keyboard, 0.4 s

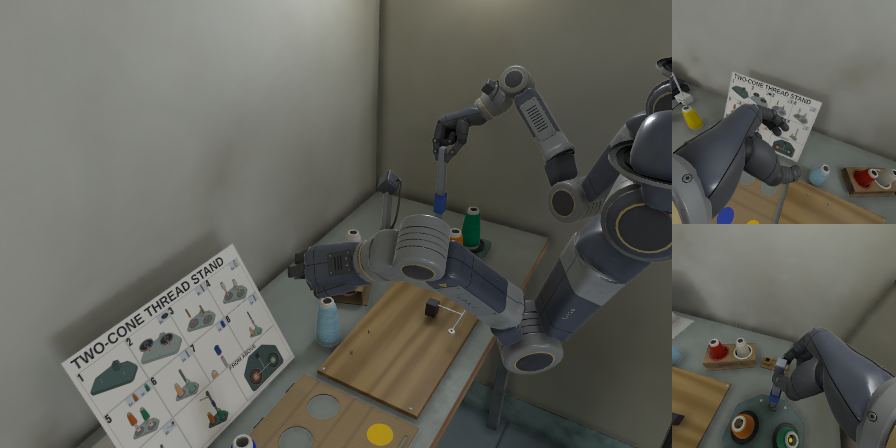R 250 592 1262, -30 88 -38, -81 -2 59, 1, tips 18 35 123, 17 58 125, 7 45 62, -11 43 56, -22 42 51. L -23 544 746, -5 71 71, 100 0 8, 57, tips 15 -10 124, 24 -83 126, 6 -83 125, -10 -40 66, -22 -39 59. Base. Camera 865, -1 53 85, 100 2 0

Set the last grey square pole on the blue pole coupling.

R> f8 x1
